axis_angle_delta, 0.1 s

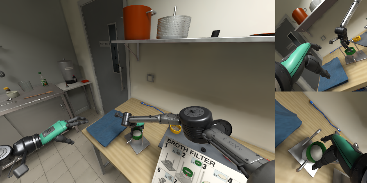R 558 -59 116, -3 -2 -100, 74 -67 0, 96, tips 15 -11 123, 24 103 125, 6 106 125, -10 41 65, -21 39 59. L 449 249 285, 48 -47 -74, -52 53 -67, 96, tips 15 12 123, 24 -105 124, 6 -106 125, -10 -40 66, -21 -39 60. Base. Camera 91 -11 684, 88 -11 -46, -12 -99 0

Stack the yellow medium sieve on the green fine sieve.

right position: -0.1 0.0 0.1; thumb: 0.0 0.1 0.0; index: 0.0 0.1 0.0; middle: 0.0 0.0 0.0; ring: 0.0 -0.1 0.1; little: 0.0 0.0 0.0
left position: 0.0 0.0 0.0; thumb: 0.0 0.0 0.0; index: -0.1 0.0 0.0; middle: 0.0 0.0 0.0; ring: 0.0 0.0 0.0; little: 0.0 0.0 0.0
base: 0.0 0.0 0.0
